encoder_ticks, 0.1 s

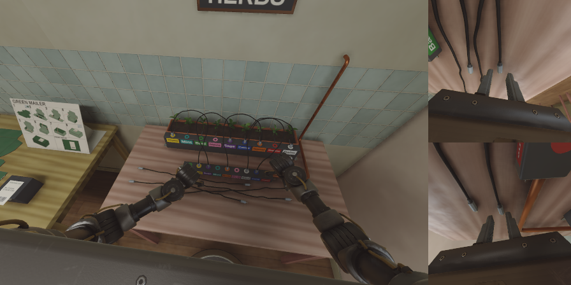R joints 22 16 -33 75 -6 -100 -69, 510 -318 38, -1 -48 -88, 99 14 -9, 26. L joints 16 18 -51 93 16 -109 -62, 413 238 37, 1 44 -90, -100 2 0, 29. Torso joints 932. Base. Camera 125 10 802, 62 8 -78, 12 -99 0
2302,2228,1676,2906,1980,906,1264,26,2225,2257,1464,3108,2233,811,1343,29,932,0,0,2048

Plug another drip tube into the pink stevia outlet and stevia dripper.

2306,2227,1664,2881,1976,935,1266,26,2238,2255,1430,3075,2223,827,1365,29,932,0,0,2048
